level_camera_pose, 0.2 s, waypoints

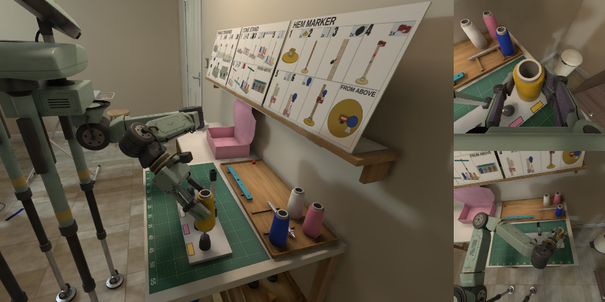R -42 388 471, 73 65 -22, -29 0 -96, 50. Base. Camera 549, 2 43 90, 100 -4 0
R490597368573565478471500404050 B500500500

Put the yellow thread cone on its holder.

R490599367573565478471500404041
